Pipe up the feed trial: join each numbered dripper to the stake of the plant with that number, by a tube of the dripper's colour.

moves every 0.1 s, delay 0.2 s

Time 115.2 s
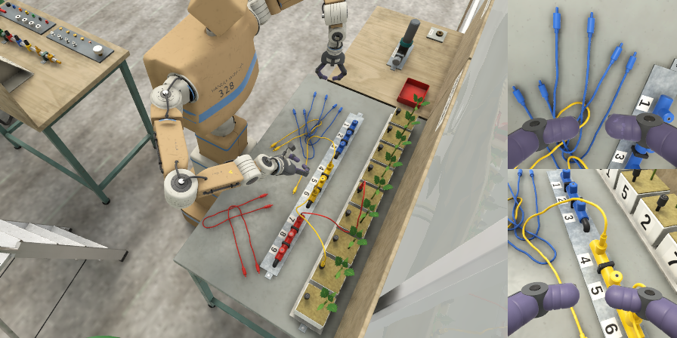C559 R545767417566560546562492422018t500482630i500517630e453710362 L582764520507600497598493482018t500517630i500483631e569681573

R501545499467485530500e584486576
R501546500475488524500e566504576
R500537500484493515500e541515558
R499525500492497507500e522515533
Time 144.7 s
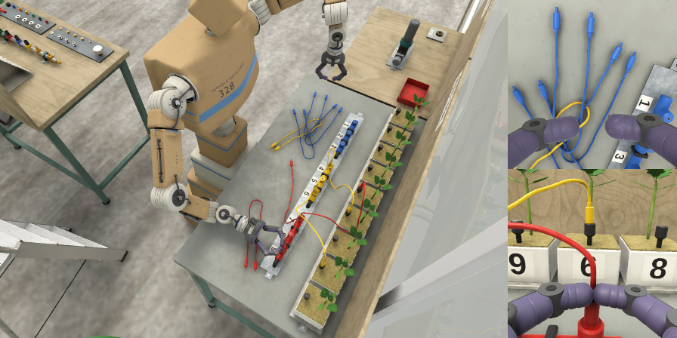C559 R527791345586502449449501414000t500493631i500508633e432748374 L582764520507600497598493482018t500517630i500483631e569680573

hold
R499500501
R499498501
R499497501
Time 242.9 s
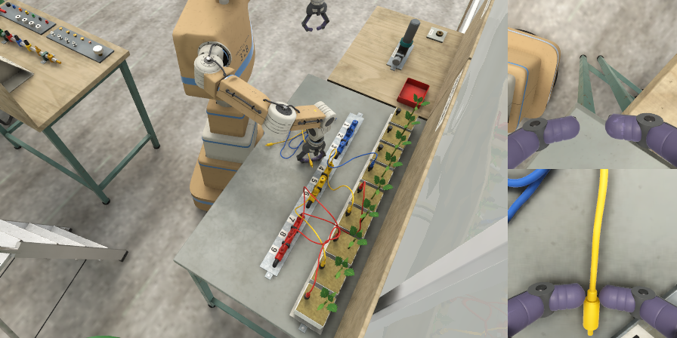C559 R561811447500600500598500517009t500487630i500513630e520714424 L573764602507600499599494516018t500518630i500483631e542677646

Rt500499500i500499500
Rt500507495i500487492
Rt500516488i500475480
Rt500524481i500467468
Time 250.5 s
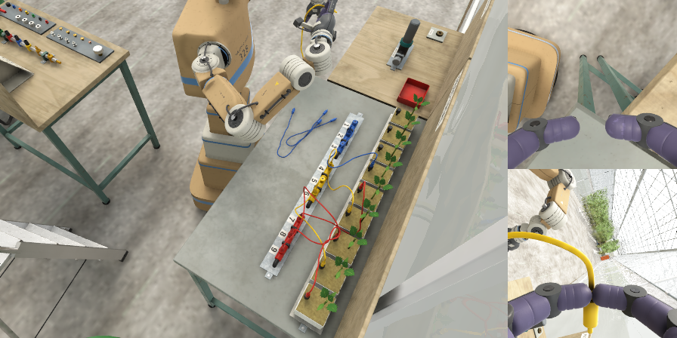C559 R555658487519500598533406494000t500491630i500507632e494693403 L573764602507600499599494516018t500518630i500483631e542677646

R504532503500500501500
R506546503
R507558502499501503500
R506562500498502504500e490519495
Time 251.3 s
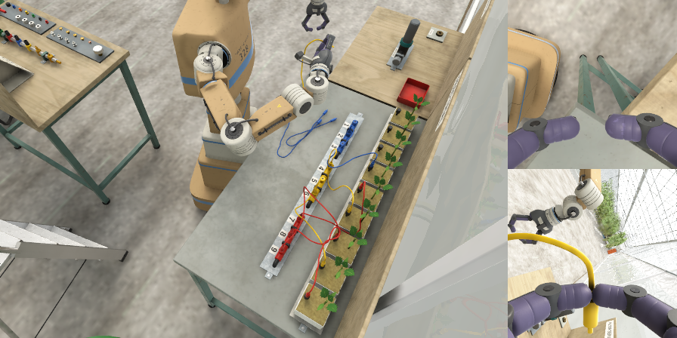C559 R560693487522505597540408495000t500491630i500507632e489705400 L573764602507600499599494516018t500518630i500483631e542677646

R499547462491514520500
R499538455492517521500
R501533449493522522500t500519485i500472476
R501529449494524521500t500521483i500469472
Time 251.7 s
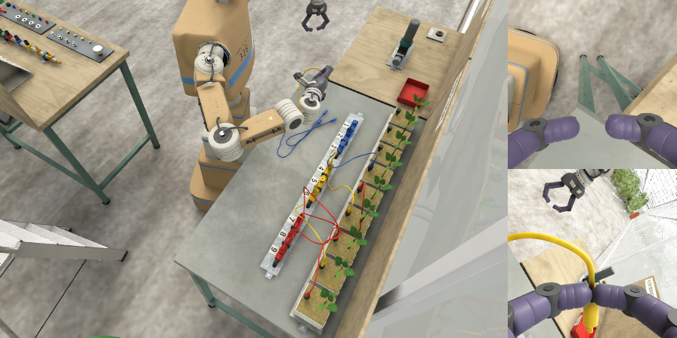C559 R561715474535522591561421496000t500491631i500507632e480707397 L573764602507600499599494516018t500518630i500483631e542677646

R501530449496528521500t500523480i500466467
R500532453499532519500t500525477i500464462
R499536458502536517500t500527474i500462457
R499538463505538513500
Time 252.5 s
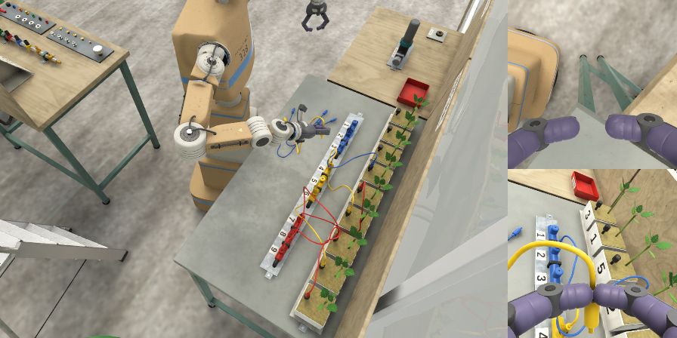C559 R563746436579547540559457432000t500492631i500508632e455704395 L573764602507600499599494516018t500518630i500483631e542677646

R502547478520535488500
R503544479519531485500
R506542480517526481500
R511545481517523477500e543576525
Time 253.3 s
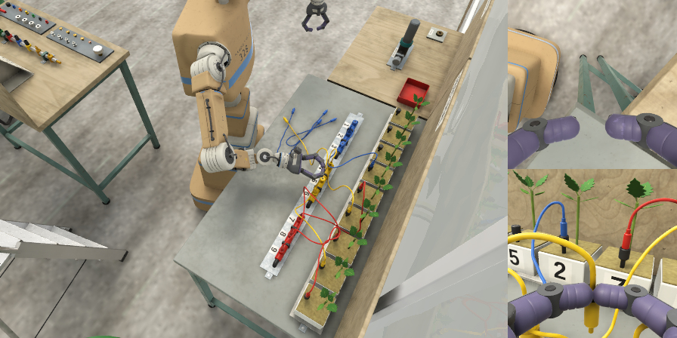C559 R569780418598508483483498401000t500492631i500508632e471736403 L573764602507600499599494516018t500518630i500483631e542677646

hold
hold
hold
hold
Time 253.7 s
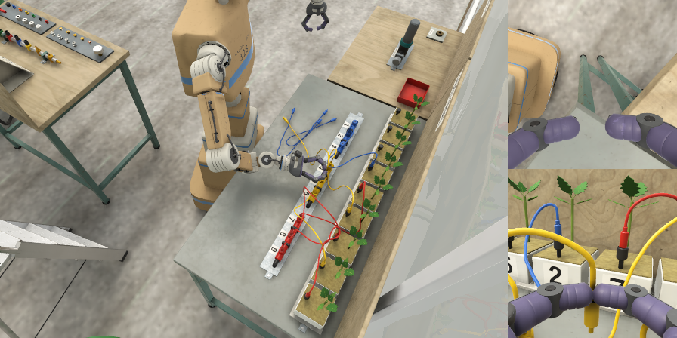C559 R571782417598503481481500402000t500492631i500508632e474743407 L573764602507600499599494516018t500518630i500483631e542677646

R497504502
R495509503
R496512503e498511507
R498510501e497510507
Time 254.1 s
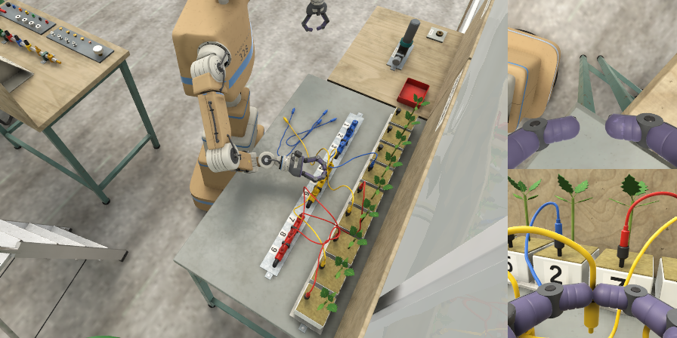C559 R571784418598503481481500402000t500492631i500508632e474743407 L573764602507600499599494516018t500518630i500483631e542677646

R499508501
R500504499t500525477i500463462
R501502500t500522481i500466468
R501501500t500519484i500469474
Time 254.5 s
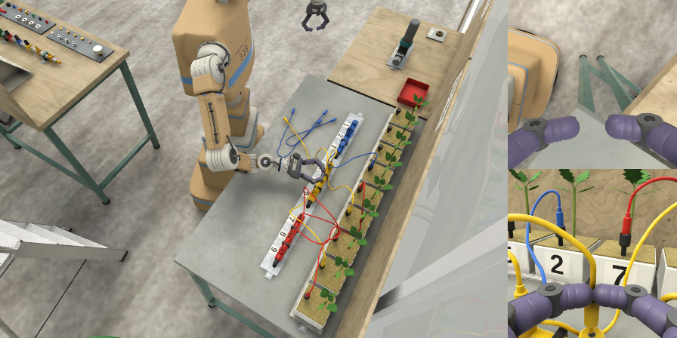C559 R570788418598503481481500402000t500492631i500508632e473747410 L573764602507600499599494516018t500518630i500483631e542677646

R500502501t500517486i500472477
R498503501t500520484i500469473
R497505501t500522481i500466468
R496507501t500524478i500464463
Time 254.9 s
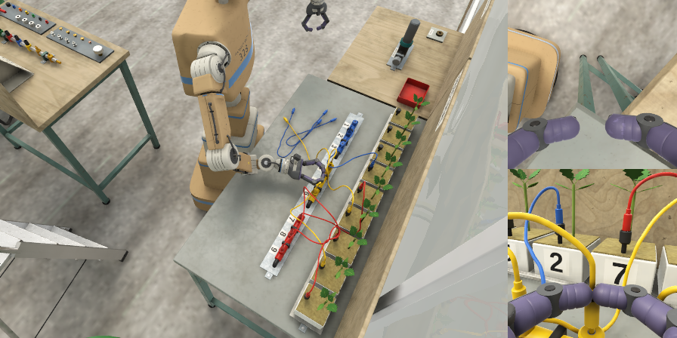C559 R571789418598503481481500402000t500492631i500508632e474748410 L573764602507600499599494516018t500518630i500483631e542677646

R495511501t500526475i500462458e496509506
R494514501t500527473i500461456e495511507
hold
hold
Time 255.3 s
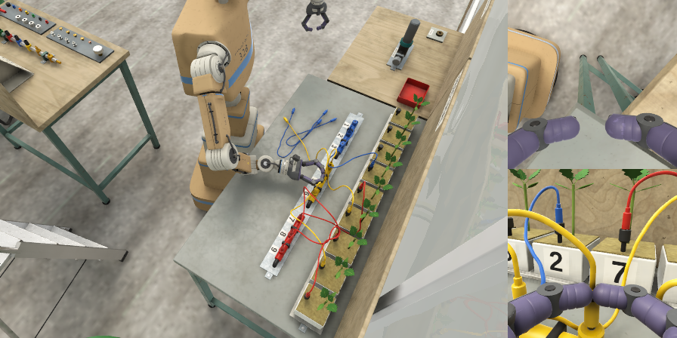C559 R570790418598501480480500402000t500492631i500508632e473749412 L573764602507600499599494516018t500518630i500483631e542677646

R498505501
R499501501
R500499501
R500497501
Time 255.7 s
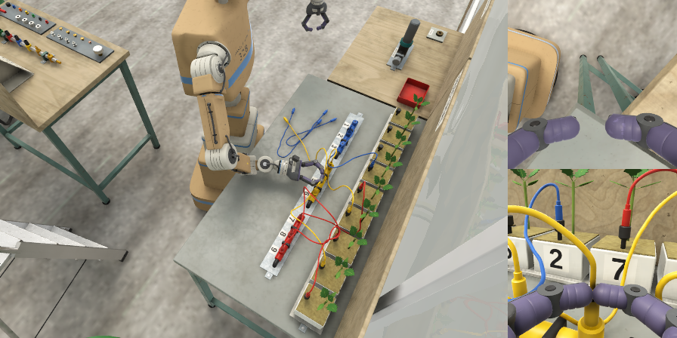C559 R570791418598502480480500402000t500492631i500508633e473750412 L573764602507600499599494516018t500518630i500483631e542677646

R500496501
hold
hold
Rt500527473 L498499501500501500500
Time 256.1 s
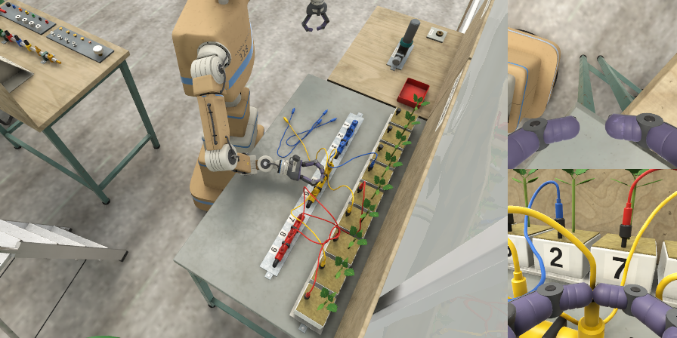C559 R570791418598503481481500402000t500492631i500508633e472749411 L573764602507600499599494516018t500518630i500483631e542677646

R500497501t500524477i500464462 L496501499500506500500
Rt500511489i500479481 L493503497501514500500
R499498501t500496497i500501495 L487506492502528500500
R497497501t500490499i500509498 L481509487502540501500
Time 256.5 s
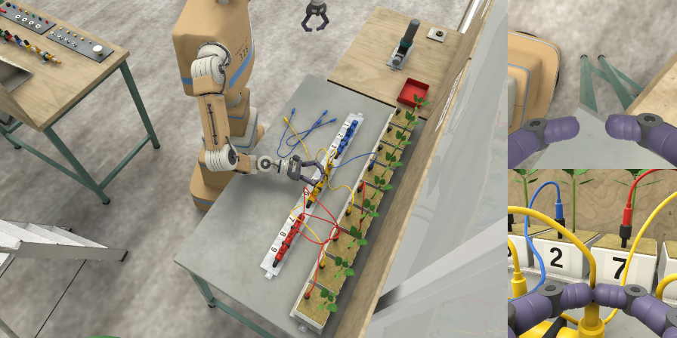C559 R570791418598503481481500402000t500492631i500508633e472750411 L573764601507600499599494510018t500518630i500483631e542677646

R491496502500500501500t500490500i500511499 L476512484502549501500
R483495502500498503500i500512501 L475513483503554501500e509498486
R471486498501494508500t500498500i500509500 L475513482503554501500
R461475494499488514500i500506500 L475512482502555501500
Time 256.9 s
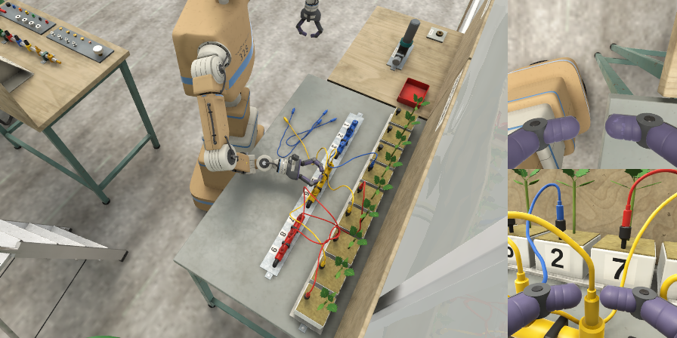C559 R568790419598503481481500402016t500483630i500515630e471749411 L565769596505600499588495453018t500518630i500483631e544678644

R462467493488481519500t500501500i500499500 L474512482501555501500
R468464496476475521500i500497501 L474513483501556501500e511502479
R478468501465472519500i500496500 L476513483501555502500
R485474506459470515500i500497500 L476513483501554502500
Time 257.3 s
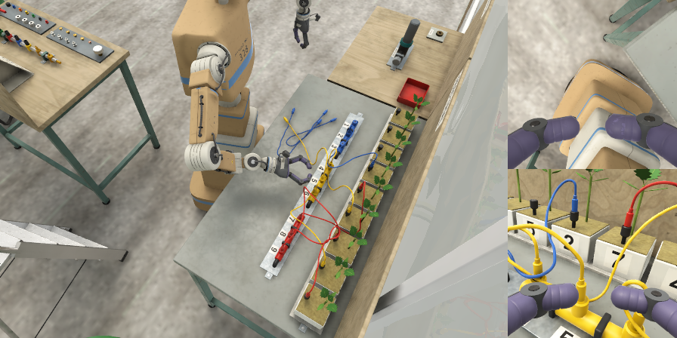C559 R555780417597523498501488401022t500482630i500520630e460728399 L555774588503600499529499404018t500518630i500483631e549678637

R490479510456468510500 L477512484500552501500
R493481511457467507500 L479511486500547501500
R495483512457465505500 L483508490500535501500
R495485511458465504500 L490504494500522501500
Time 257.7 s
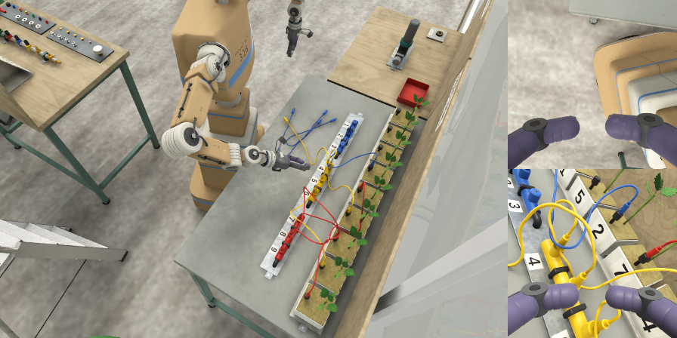C559 R549771420588545517543441432018t500482630i500517630e448703396 L545780581501600500456500410018t500518630i500483631e554680626

R496487512458464504500 L495501498
R497488512459464503500 L498500500499503500500
R496491513461463503500
R496493512462462504500
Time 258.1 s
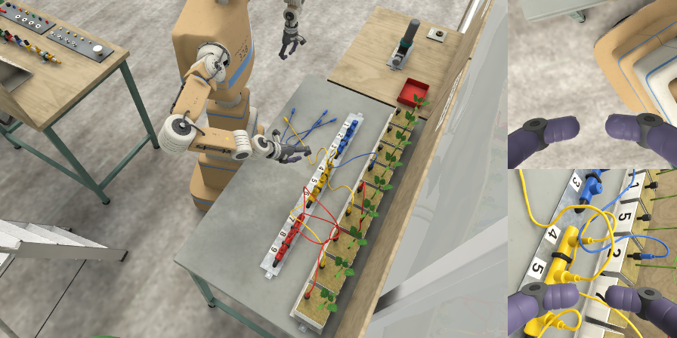C559 R547766424574562525564423503018t500482630i500517630e445697397 L542782578500600500433500426018t500518630i500483631e556682620

R496494512463460504500 L499499501500500500500
R497494512465459505500
R497495513466457506500e551527497
R497496513468457506500e556518501
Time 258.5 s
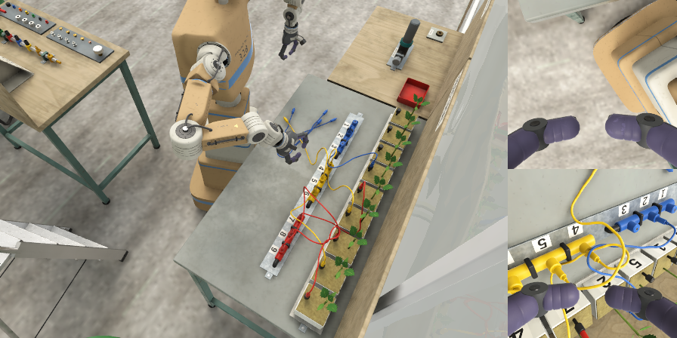C559 R546764429558578524544446571018t500482630i500517630e452702395 L542782578500600500433500426018t500518630i500483631e556682621

R497497512473460506500e553505504
R497498511477464507500e545488505
R498498511480465507500e539472507 Le500500499
R498498512479460509500e541462511
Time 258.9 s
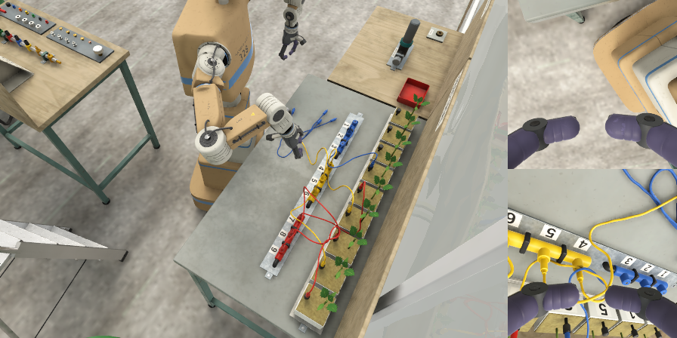C559 R545763432541589518501480598018t500482630i500517630e471708395 L542782578500600500433500426018t500518630i500483631e556682621

R497498511479456511500e543459517
R497497511481455512500e542459522
R497498510484459512500e537463524
R498498508489469509500e528473521
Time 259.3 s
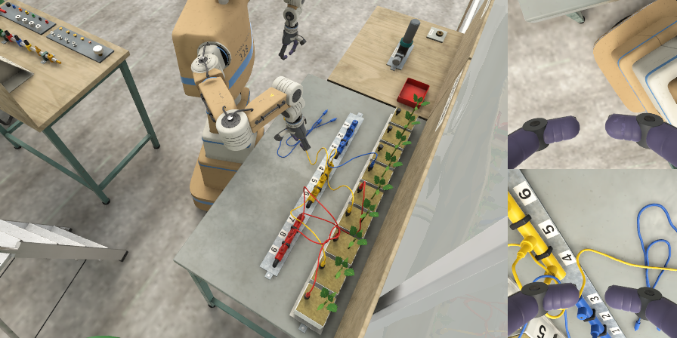C559 R543763437520598507442506581018t500482630i500517630e487695399 L542782578500600500433500426018t500518630i500483631e556682621

R498498505494482506500e518484515
R498499502497492503500e509492508
R498499501499497501500
hold
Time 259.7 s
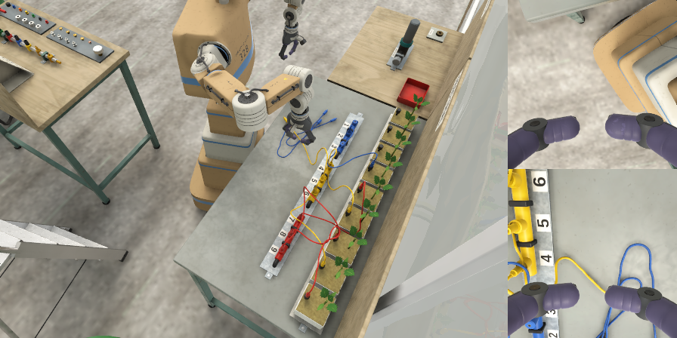C559 R543763439507600499416507554018t500482630i500517630e497684407 L542782578500600500433500426018t500518630i500483631e556682620

hold
hold
hold
R500498502
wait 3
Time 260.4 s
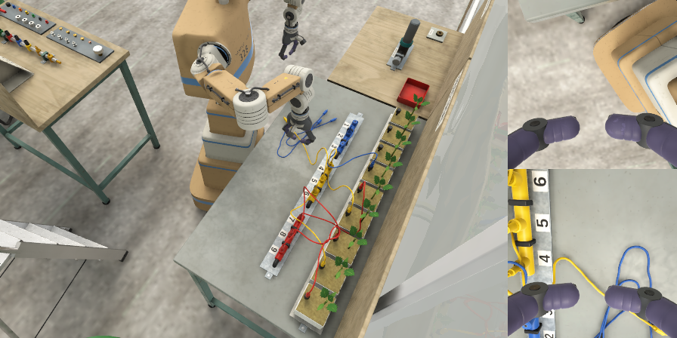C559 R543763439506600498414506551018t500482630i500517630e498683408 L542782578500600500433500426018t500518630i500483631e556682621

B500499499
B501492492
B503479479
B504464464
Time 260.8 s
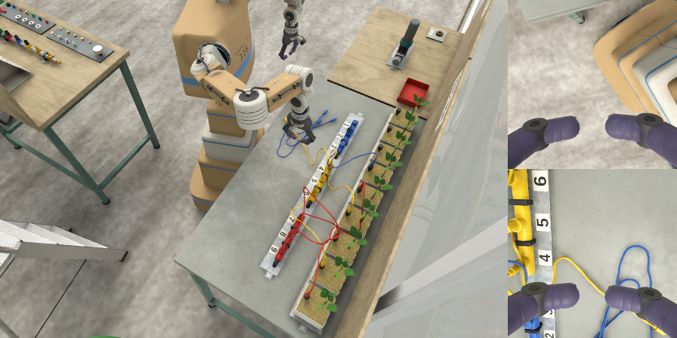C559 R542763439506600498414506551018t500482630i500517630e498683408 L542782578500600500432500426018t500518630i500483631e556682620

B505451451
B505443443
B506437437
B505436436
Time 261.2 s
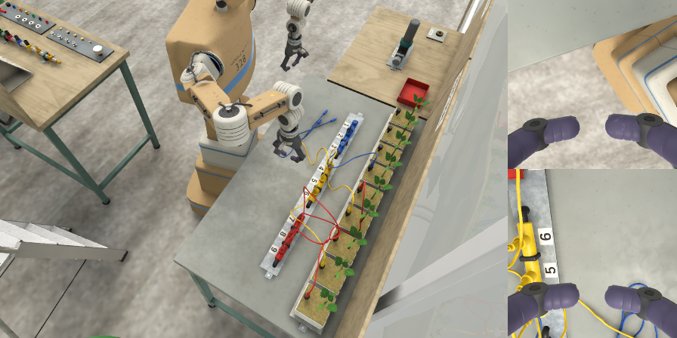C559 R530763415506600497421506561018t500482630i500517630e484683393 L545782554500600500425500434018t500518630i500483631e562682598

B505438438
B505448447
B504458457
B503471470
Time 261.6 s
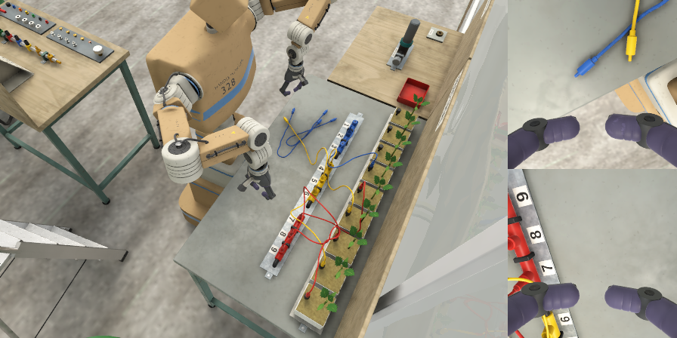C559 R503763381506600497433506574018t500482630i500517630e455683367 L542782514500600500414500449018t500518630i500483631e568682556

B501485485
hold
hold
hold
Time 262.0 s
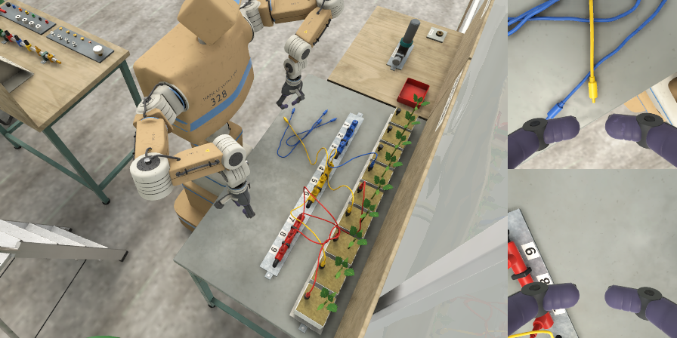C559 R491763369506600496438506578018t500482630i500517630e439682356 L540782499500600500411500455018t500518630i500483631e568682535

hold
L497506500
R499499501 L497516503
L496529506500499500500
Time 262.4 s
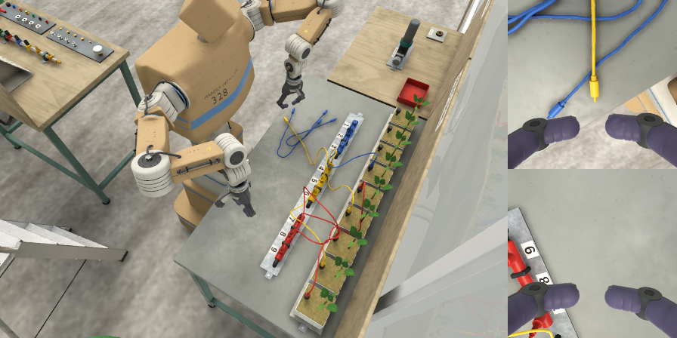C559 R491763370505600496438506578018t500482630i500517630e438683356 L540782500500600500411500455018t500518630i500483631e568682534

L496539506
L495546506500499500500
L495544506
R499498501 L496535505499499499500
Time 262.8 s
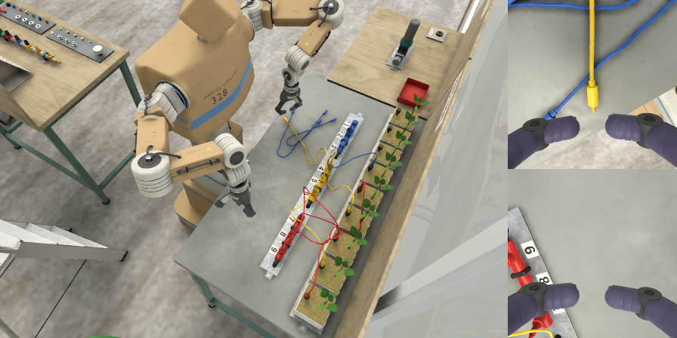C559 R491763370505600496438506578018t500482630i500517630e439683356 L539796501500600500411500454018t500518630i500483631e570692531

L498524503499499499500e501529505
L499514501
L499508501
L499503501
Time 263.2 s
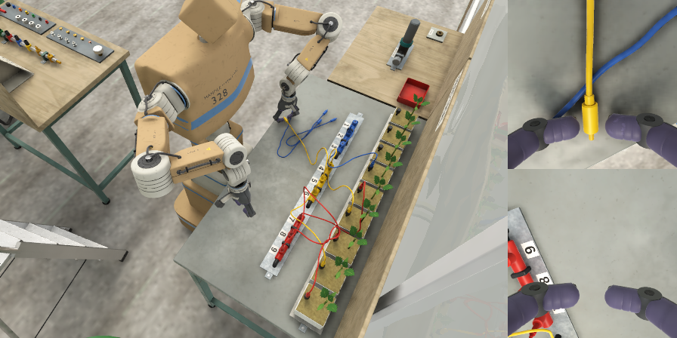C559 R491763369505600496438506578018t500482630i500517630e439683356 L537809502500600500412500453018t500518630i500483631e571707530

hold
hold
Lt500496500i500505500
L499500501
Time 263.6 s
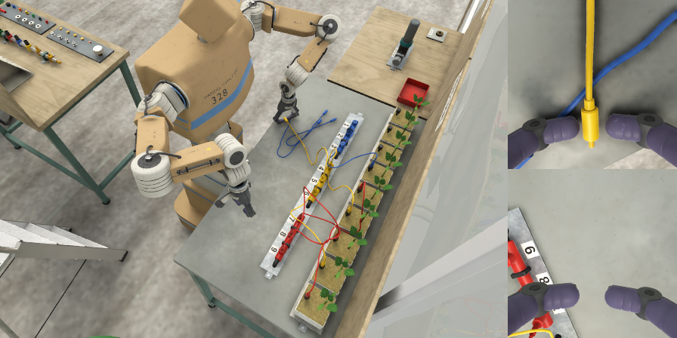C559 R491763369505600496438506578018t500482630i500517630e439683356 L537811502500600500412500453018t500517630i500483630e571710531

L499501501t500496500
Lt500497500i500504500
Li500504501
Lt500497498i500507497
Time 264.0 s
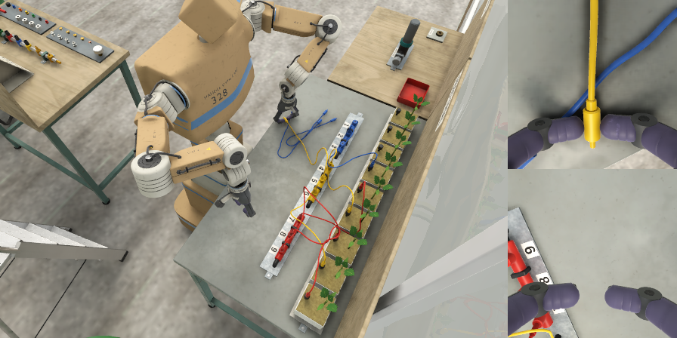C559 R491763369505600496438506578018t500482630i500517630e439683356 L537811502500600500412500453010t500513629i500486630e571710531

Lt500486491i500523485
Lt500477482i500534470
Lt500476480i500535466
L499498500t500476480i500535467
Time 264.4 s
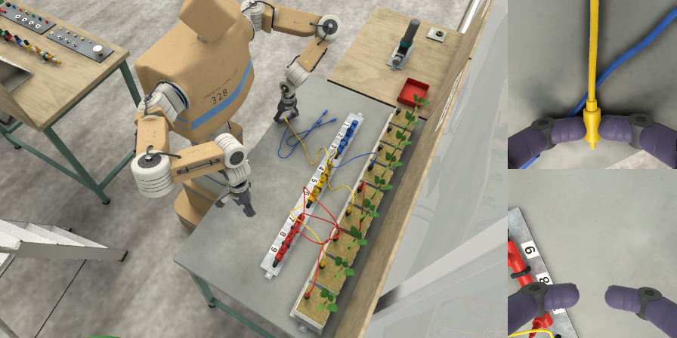C559 R491763369505600496438506578018t500482630i500517630e439683356 L538811502501600500412501453005t500511628i500489629e571710531

L498496500t500477482
L494487498500498501500
L490481497500496501500t500477481
L487494496500495500500
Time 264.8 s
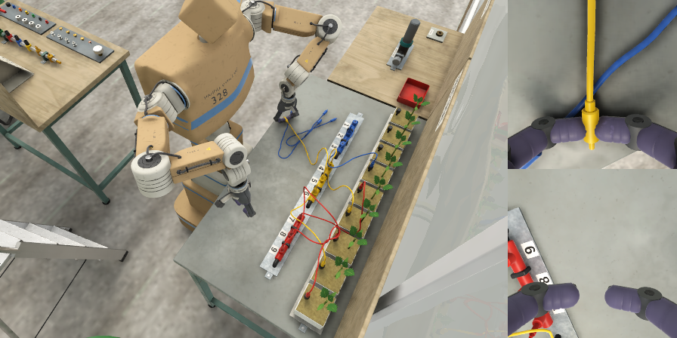C559 R491763369505600496438506578018t500482630i500517630e439683356 L537810502500600500412500453004t500509627i500489629e571710531

L488512497500496500500
L492514498
L497506500500499500500
hold
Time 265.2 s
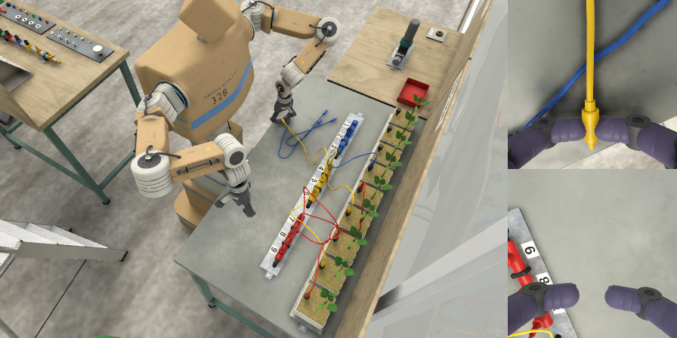C559 R491763369505600496438506578018t500482630i500517630e439683356 L533810500500600500415500448003t500509628i500489629e570710527

hold
L499498502t500482486i500530476
Lt500493496i500513494
L500498501t500501500i500500501
Lt500503500i500498500
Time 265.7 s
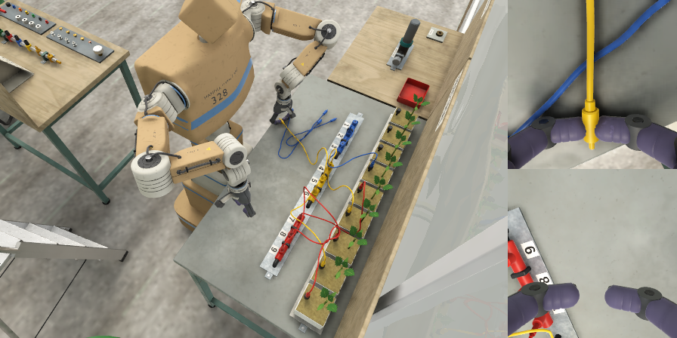C559 R491763369505600496438506578018t500482630i500517630e439683356 L532811500500600500415500447004t500509628i500489629e569711526

Lt500504499i500496499
L499498501
L499495501
L499490501t500502501
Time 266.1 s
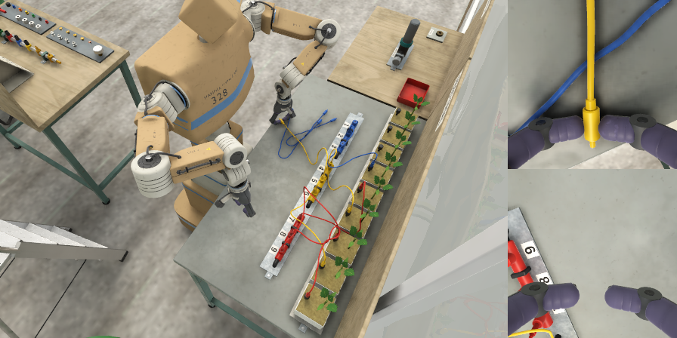C559 R491763369505600496438506578018t500482630i500517630e439683356 L533810500500600500415500447010t500513628i500486630e569711526

L499482501t500502502i500499501
L499476501t500502502i500499501
L500477501
L500483501i500499500
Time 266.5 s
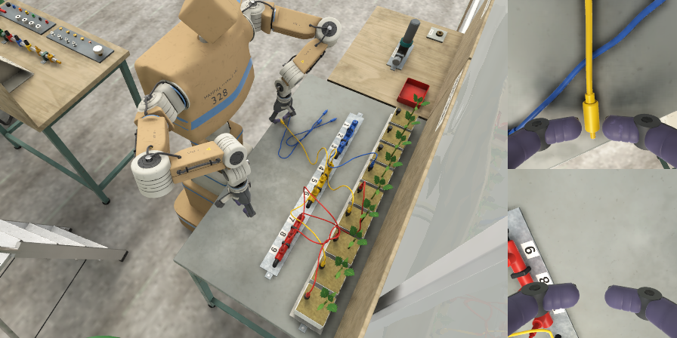C559 R491763369505600496438506578018t500482630i500517630e439683356 L532807500500600500415500447014t500516629i500485630e569708526

L500490501t500501500i500499500
hold
hold
hold
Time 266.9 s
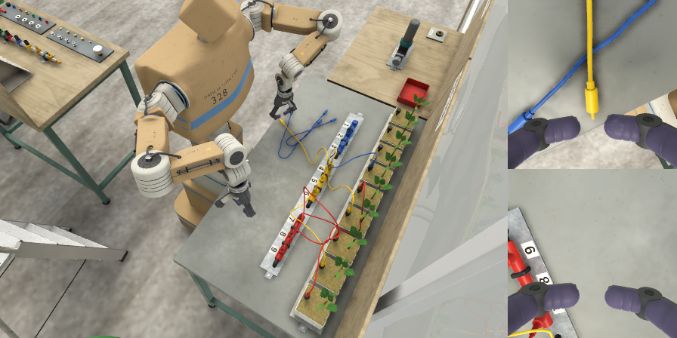C559 R491763369505600496438506578018t500482630i500517630e439683356 L533800500500600500415500447017t500517630i500484630e570702526

L501503498
L503507495500499500500
L504515493
L505521492499498500500
L504520495
